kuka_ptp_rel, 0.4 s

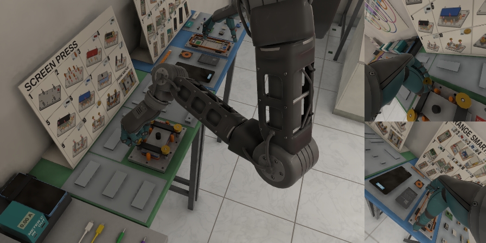R joints -67 -6 23 136 40 -39 -33, 157 -339 91, 0 0 -100, 100 0 0, 96, tips 15 -12 123, 21 106 124, 4 106 125, -13 107 122. L joints -21 21 -31 121 -30 -85 80, 326 202 64, -1 0 -100, -74 -67 0, 17, tips 16 -30 124, 23 -63 125, 7 -61 124, -10 -43 56. Torso joints 566. Base. Camera 83 781 801, 13 -67 -73, -98 -21 2

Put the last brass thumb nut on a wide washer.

R: PTP_REL {A1 -0.06, A2 0.14, A3 0.15, A4 -0.09, A5 0.20, A6 0.07, A7 -0.05}
L: PTP_REL {A1 3.09, A2 24.32, A3 -4.22, A4 3.10, A5 22.41, A6 28.41, A7 -23.59}
L: GRIP(2.5)
L: SET_thumb({thumb_x -1.8, thumb_y 3.9, thumb_z 2.3})
L: SET_index({index_x 0.3, index_y -2.3, index_z 1.0})
L: SET_middle({middle_x 0.1, middle_y -2.6, middle_z 1.5})
